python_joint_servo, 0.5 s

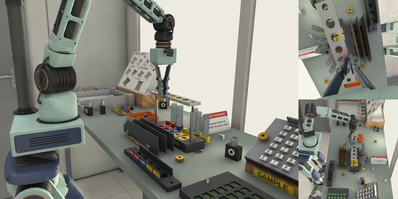R joints 61 23 70 110 -24 64 -76, 446 -23 201, 0 0 -100, -100 -8 0, 9. Torso joints 355. Base. Camera -27 -887 383, 42 88 -21, 90 -43 0
arm.servo_j([1.061, 0.398, 1.224, 1.922, -0.418, 1.117, -1.322])
arm.gripper.move(0.009)
torso.move(0.355)
base.move(0.000, 0.000, 0.000)

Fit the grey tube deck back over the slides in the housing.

arm.servo_j([0.965, 0.495, 1.122, 2.007, -0.545, 0.980, -1.222])
arm.gripper.move(0.000)
